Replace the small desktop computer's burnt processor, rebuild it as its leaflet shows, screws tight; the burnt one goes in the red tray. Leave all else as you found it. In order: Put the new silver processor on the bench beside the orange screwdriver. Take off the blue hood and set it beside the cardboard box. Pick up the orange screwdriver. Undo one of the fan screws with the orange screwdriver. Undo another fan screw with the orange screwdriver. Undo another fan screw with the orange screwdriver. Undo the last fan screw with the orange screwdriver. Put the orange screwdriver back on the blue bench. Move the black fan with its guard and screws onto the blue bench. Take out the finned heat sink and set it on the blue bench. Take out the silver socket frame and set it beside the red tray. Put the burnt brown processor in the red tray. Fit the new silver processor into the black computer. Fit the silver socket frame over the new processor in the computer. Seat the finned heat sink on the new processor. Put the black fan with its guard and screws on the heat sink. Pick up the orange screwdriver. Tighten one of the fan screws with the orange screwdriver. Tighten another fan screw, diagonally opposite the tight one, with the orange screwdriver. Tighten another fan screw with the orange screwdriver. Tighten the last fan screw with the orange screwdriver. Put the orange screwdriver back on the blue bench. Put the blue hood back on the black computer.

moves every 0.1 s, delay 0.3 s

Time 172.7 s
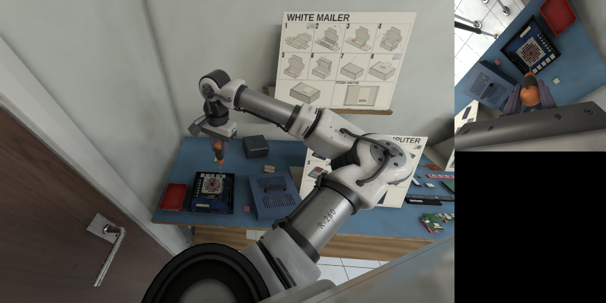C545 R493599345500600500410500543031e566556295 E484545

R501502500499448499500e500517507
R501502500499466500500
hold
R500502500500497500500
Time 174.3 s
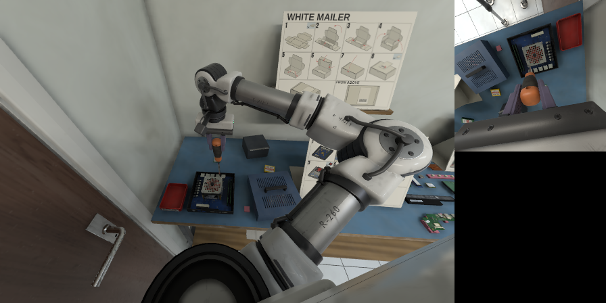C545 R491595345500600500403500523031e564547293 E484545

R488500502501561500500e492497508
R487499501500561500500e493500509
R487499501500561500500e493504511
R488500502501561501500e492500509
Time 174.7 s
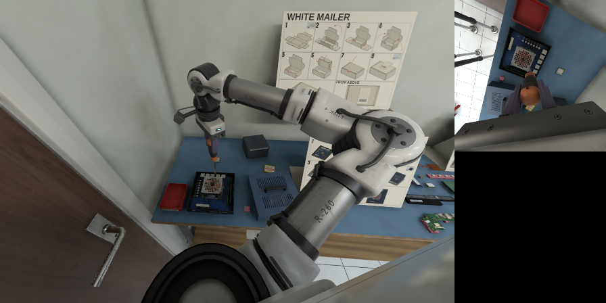C545 R486596346500600500456500590031e561545295 E484545

R489500502501561500500e494501508
R490500501501561500500e494504509
R491500500501561500500e494501507
R492500500501561500500e495502506
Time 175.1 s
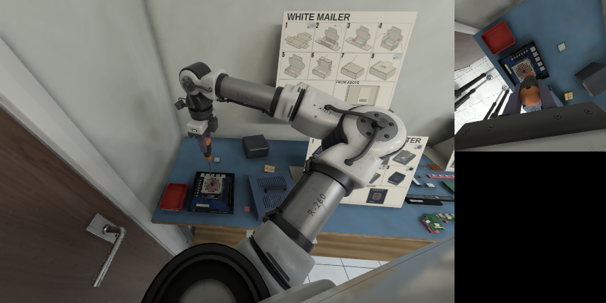C545 R481595347500600500541500591031e558545299 E484545

R493499500500561500500e496499504
R495500500500561501500e497502504
R498500500501562500500e499501502
R499502499501561500500e500501501
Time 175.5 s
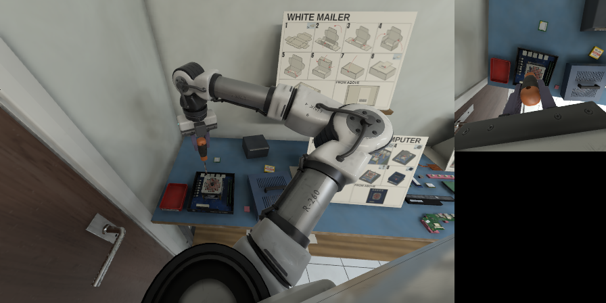C545 R477595347500600500596500526031e555545302 E484545

R500502499500561500500e501503501
R500504498500561500500e501500499
R500504499500561500500e501502500
R500504499500557500500e501500499
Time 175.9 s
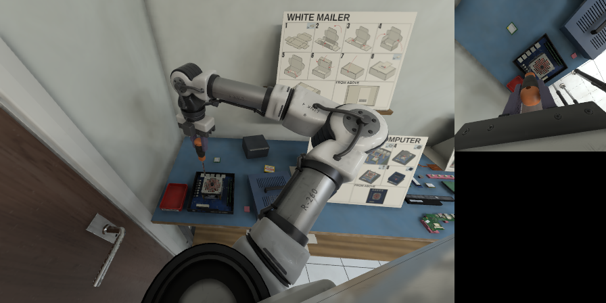C545 R476596347500600500582500442031e555546303 E484545

R500502499500537500500e500499499
R500501499500515500500
hold
hold
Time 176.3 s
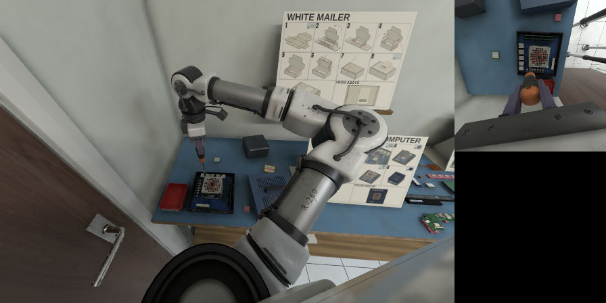C545 R476598346500600500513500401031e555546303 E484545

hold
R499500501
R499501501
R499503501
R500504501
R500503500
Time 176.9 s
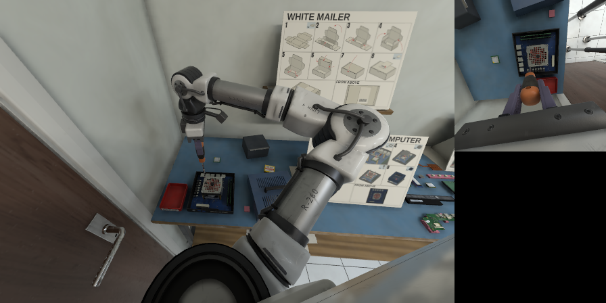C545 R476598346500600500507500400031e555546303 E484545

R500503500
hold
hold
hold
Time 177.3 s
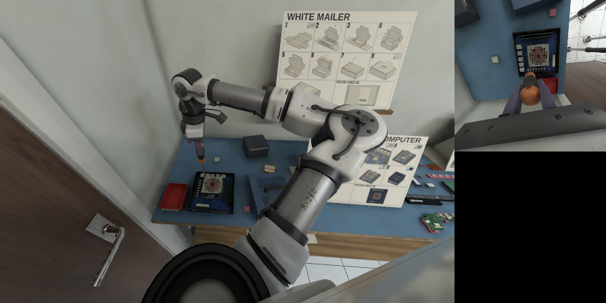C545 R476599346500600500507500400031e555546303 E484545

R500502500500477500500
R501503500500454500500
R501503501500443501500
R500503502499442500500
